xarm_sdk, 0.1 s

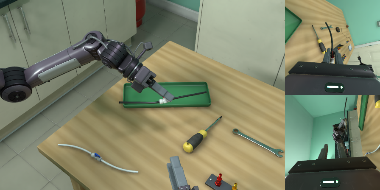R 664 -129 206, 1 97 24, -8 24 -97, 30. L 734 127 168, 67 -56 -49, -7 -70 71, 13. Camera 496 -546 885, 16 69 -71, 97 -24 -2
right.set_servo_cartesian([664.0, -129.1, 205.8, -76.3, 4.6, 0.3])
right.set_gripper_position(234)
left.set_servo_cartesian([733.5, 126.6, 168.5, 124.3, -30.6, 31.1])
left.set_gripper_position(103)

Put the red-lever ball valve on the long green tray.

right.set_servo_cartesian([664.0, -128.7, 205.8, -76.4, 4.5, 0.3])
left.set_servo_cartesian([742.9, 155.1, 150.0, 132.1, -34.9, 23.9])
left.set_gripper_position(0)
